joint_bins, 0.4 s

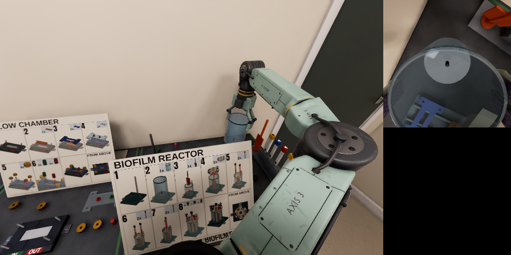R joints 60 111 -87 70 -71 100 62, 776 -233 176, 0 0 -100, -76 -65 0, 104. Torso joints 599. Base. Camera 243 0 543, 80 0 -60, 0 -100 0

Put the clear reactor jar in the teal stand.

133 131 133 150 133 126 141 202 128 128 128 128
